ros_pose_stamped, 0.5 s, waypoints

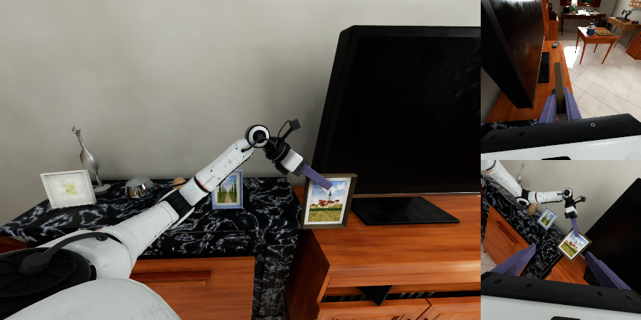R 390 -96 233, 42 86 -29, 86 -28 43, 128. L 617 158 192, 52 -64 -56, -70 -70 16, 18. Camera 137 63 470, 66 62 -43, 68 -73 0
right_pose: {position: {x: 0.3901, y: -0.0962, z: 0.2329}, orientation: {x: -0.565, y: -0.570, z: -0.566, w: 0.189}}
right_gripper: {position: 0.1280}
left_pose: {position: {x: 0.6173, y: 0.1575, z: 0.1920}, orientation: {x: 0.830, y: -0.303, z: 0.402, w: 0.241}}
left_gripper: {position: 0.0175}

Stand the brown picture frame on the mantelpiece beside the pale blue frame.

right_pose: {position: {x: 0.3898, y: -0.0962, z: 0.2330}, orientation: {x: -0.566, y: -0.570, z: -0.566, w: 0.189}}
left_pose: {position: {x: 0.6156, y: 0.2977, z: 0.1943}, orientation: {x: 0.833, y: -0.292, z: 0.393, w: 0.257}}
left_gripper: {position: 0.0000}
